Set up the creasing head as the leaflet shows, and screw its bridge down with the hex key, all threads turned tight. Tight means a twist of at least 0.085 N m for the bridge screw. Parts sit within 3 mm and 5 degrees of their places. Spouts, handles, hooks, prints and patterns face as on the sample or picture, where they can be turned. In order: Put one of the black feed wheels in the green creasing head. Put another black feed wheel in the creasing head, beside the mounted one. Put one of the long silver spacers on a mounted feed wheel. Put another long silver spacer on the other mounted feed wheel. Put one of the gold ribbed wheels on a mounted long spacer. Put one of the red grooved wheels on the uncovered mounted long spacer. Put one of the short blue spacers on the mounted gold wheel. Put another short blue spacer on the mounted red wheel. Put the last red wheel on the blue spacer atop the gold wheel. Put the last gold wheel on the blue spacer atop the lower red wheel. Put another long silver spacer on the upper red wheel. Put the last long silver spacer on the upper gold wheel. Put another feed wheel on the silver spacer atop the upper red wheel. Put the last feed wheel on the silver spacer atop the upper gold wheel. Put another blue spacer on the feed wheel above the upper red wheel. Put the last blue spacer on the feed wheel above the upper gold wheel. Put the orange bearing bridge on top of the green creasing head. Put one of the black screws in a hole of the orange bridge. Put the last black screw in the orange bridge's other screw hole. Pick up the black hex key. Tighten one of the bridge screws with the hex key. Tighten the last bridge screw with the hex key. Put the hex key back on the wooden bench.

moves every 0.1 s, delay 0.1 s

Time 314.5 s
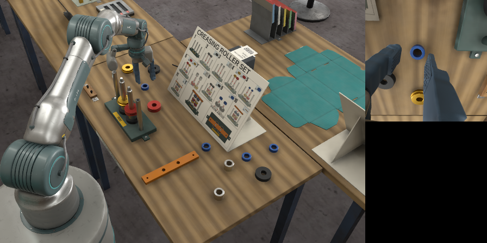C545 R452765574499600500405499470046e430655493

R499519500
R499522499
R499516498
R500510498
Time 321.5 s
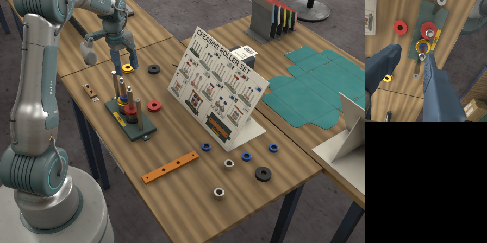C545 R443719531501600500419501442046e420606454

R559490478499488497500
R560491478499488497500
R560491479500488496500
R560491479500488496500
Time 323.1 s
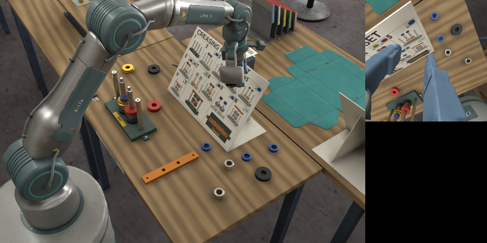C545 R547704495518598501478505402046e459615441

R559491480498488495500
R558492480498489495500
R552498482497489496500
R545507485497490496500
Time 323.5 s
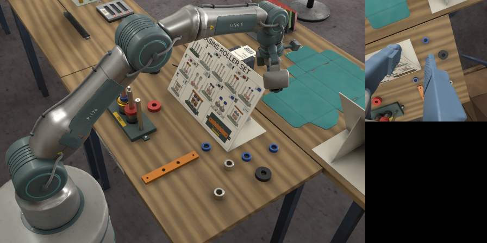C545 R573701487523597501496502400046e473626440

R530524490499494497500
R516540494500498498500
R505553498
R499559500
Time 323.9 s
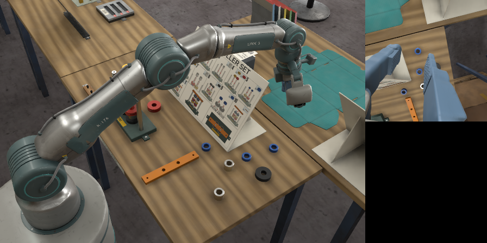C545 R585714483525597501504500400046e484639440

R497562500
R497562500
R498562500
R498560500
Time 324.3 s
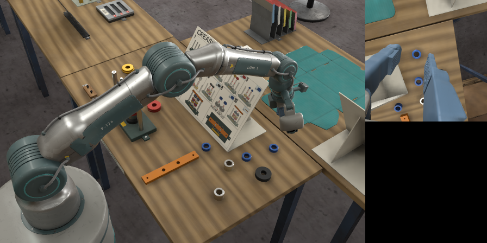C545 R585742483525597501504500400046e487647441

R498553500
R498543500
R498523500
R498506500
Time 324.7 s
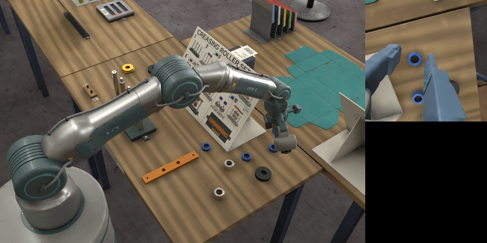C545 R585764483525597501504500400046e492658444

hold
hold
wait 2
R498498500
R497498501
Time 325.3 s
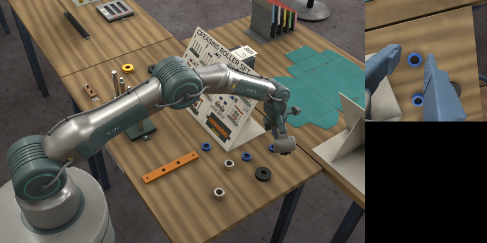C545 R585764483526597501504500400046e492659444

hold
R498498500
hold
hold
R498508500
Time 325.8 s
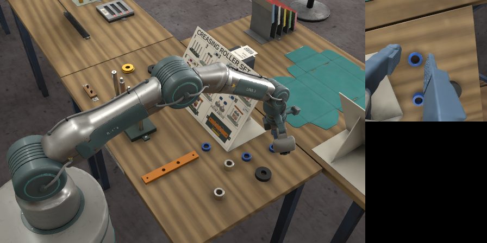C545 R585764483526597501504500400046e492659444

R498517500
R498520500
R499516500
R498511500
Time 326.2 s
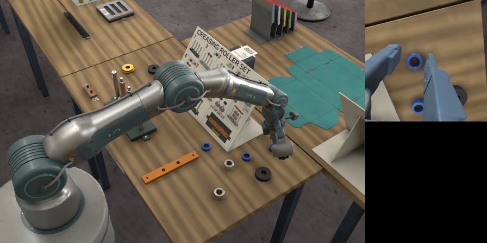C545 R585771483525597501504500400046e493663445

R498506500
R498502500
R498500500500500500479
R499499500
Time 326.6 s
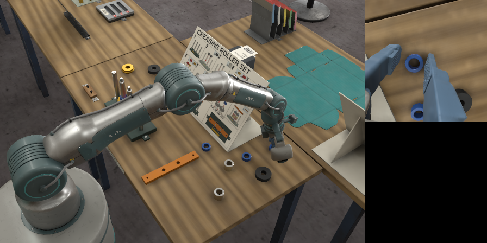C545 R584774483526597501504500400046e493665445

hold
hold
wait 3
R498498500500500500490
hold
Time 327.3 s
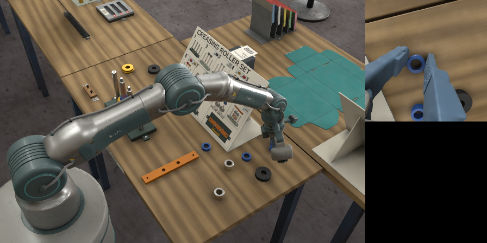C545 R585774483525597501504500400033e494666445

hold
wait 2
R499498499
hold
hold
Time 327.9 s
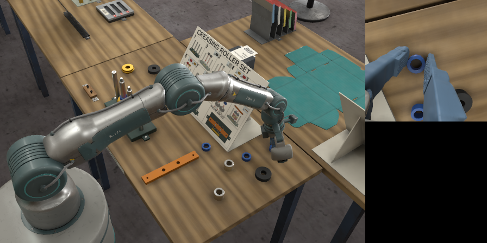C545 R584774483525597501504500400033e494666445

hold
R498472500
R496447500
R485440497500501500500
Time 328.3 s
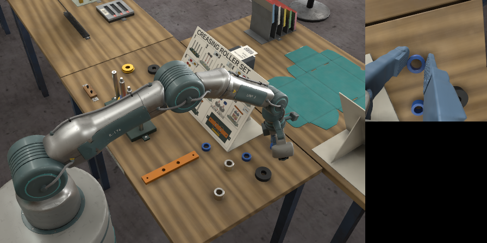C545 R585767483526597501504500400033e493663445

R472452493500504500500
R459462490500506501500
R448468488499508501500
R443472487499508501500
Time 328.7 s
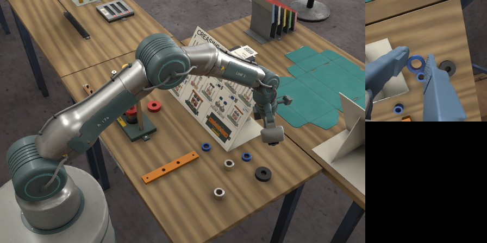C545 R571748480526597500498501400033e484640442

R442473487499508502500
R442473486500509502500
R442473486500509501500
R442473486499509501500
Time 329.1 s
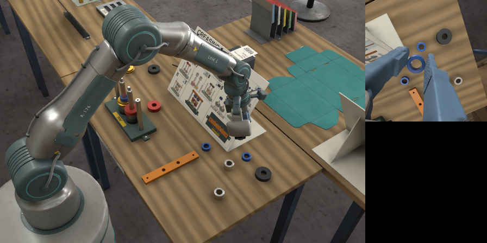C545 R547737474525597497485501401033e468620437

R443473487499508502500
R443475491499508502500
R444478496499509501500
R445482502499509501500
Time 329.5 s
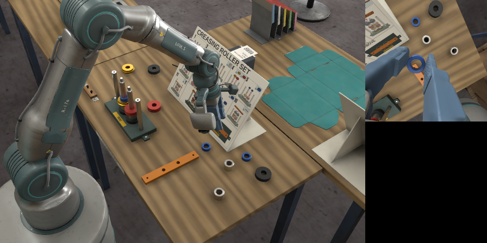C545 R523726470524597494473500404033e450605431

R446485507500509501500
R448488514500509501500
R449491521500508501500
R450496528499508501500
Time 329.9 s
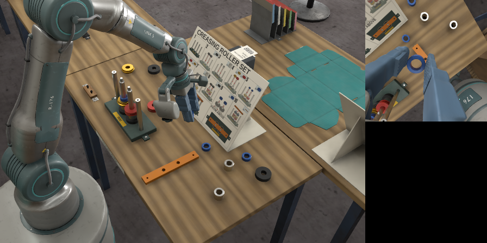C545 R500720474523597490460500408033e435598428

R450499533499508501500
R451501538500508501500
R452502541501509500500
R453504542500509500500
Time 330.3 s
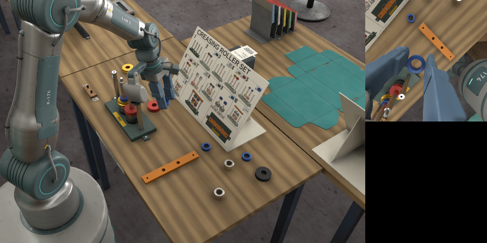C545 R479720489521597487449500414033e427598433

R453504543500508500500
R452504543500508500500
R453504542501508500500
R457507538501508500500
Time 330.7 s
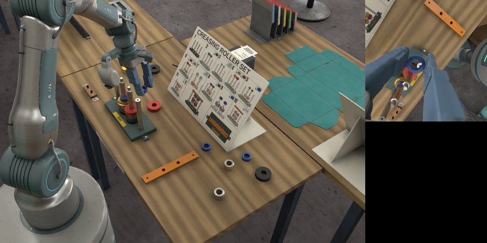C545 R459722507521596483438500421033e422601445

R464509531500507501500
R479507518
R493503506501501501500
hold
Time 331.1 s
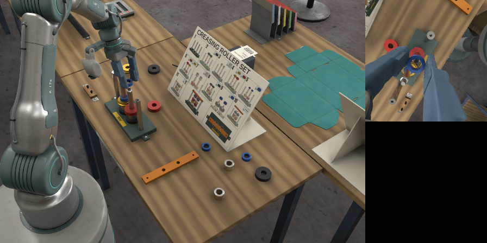C545 R447725518519596482433499426033e418606455

hold
R499499500
R499499500
R500502499
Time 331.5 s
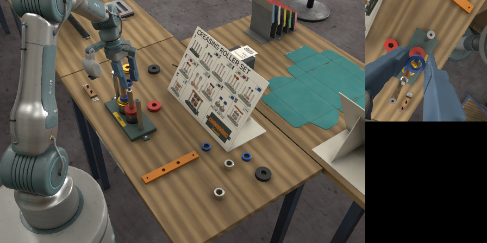C545 R447725518519597482432500426033e418606455

R501508499
R501515499
R501520499
R500528499
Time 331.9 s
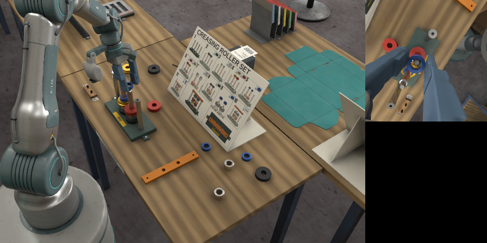C545 R447730518519597482432499426033e418608457

R500539499
R500544500
R499538499
R499527499
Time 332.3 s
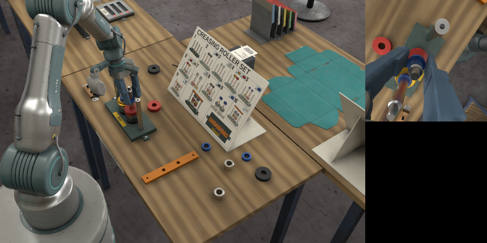C545 R447747518519597482432499426033e420615466

R499516499
R500508499
R500503499
R500500499500500500510
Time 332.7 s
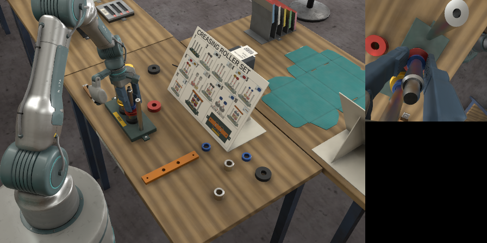C545 R447754518519597482432500426032e421619470

R500499499500500500506
hold
hold
hold
